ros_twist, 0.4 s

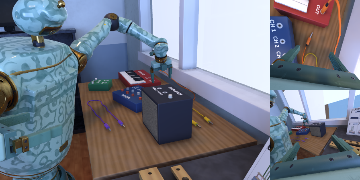R 323 -297 262, 37 92 -14, 93 -37 0, 110. L 467 612 107, -3 30 -95, 85 50 13, 100. Base. Camera 632 -658 471, -24 92 -32, 97 24 -5

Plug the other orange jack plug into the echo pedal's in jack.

right_twist: {linear: {x: 0.000, y: 0.000, z: 0.000}, angular: {x: 0.00, y: 0.00, z: 0.00}}
right_gripper: {position: 0.110}
left_twist: {linear: {x: 0.015, y: -0.011, z: -0.095}, angular: {x: 0.26, y: 0.46, z: -0.43}}
left_gripper: {position: 0.100}
cmd_vel: {linear: {x: 0.000, y: 0.000}, angular: {z: 0.000}}
